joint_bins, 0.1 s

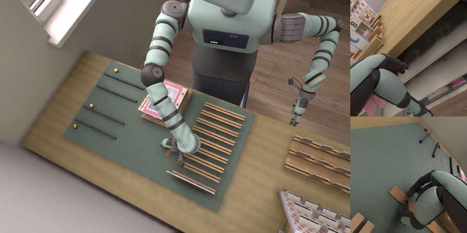R joints 109 26 -110 61 -124 115 -63, 609 -139 771, 5 -1 -100, -17 -99 0, 8, tips 14 25 91, 15 53 92, 5 38 54. L joints -35 43 22 143 58 -66 35, 287 384 720, -1 0 -100, -100 0 1, 81, tips 13 10 103, 18 -89 104, 3 -90 105. Torso joints 140. Base. Camera 833 64 1832, -33 -19 -92, -27 96 -10

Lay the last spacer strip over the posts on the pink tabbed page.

128 128 128 127 128 128 128 0 128 128 128 128 128 128 128 128 128 128 128 128 128 128 128 128 255 128 128 128 128 128 128 128 128 128 128 128 128 128
